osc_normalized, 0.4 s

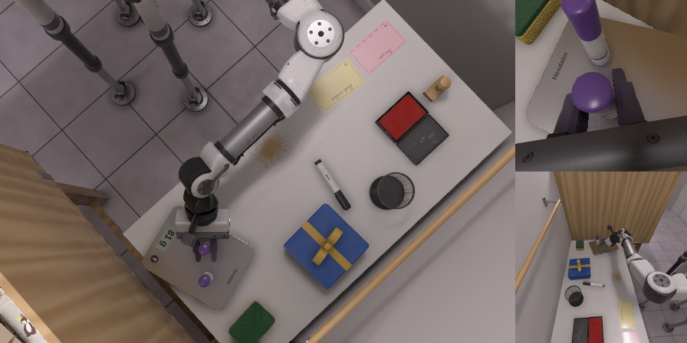R 272 -705 64, 4 -72 -69, -100 -5 -1, 24. Camera 381 -625 1322, 0 9 -100, 100 4 0

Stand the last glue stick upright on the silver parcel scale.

[0.000, 0.000, 0.000, 0.000, 0.000, -0.014, 0.00]
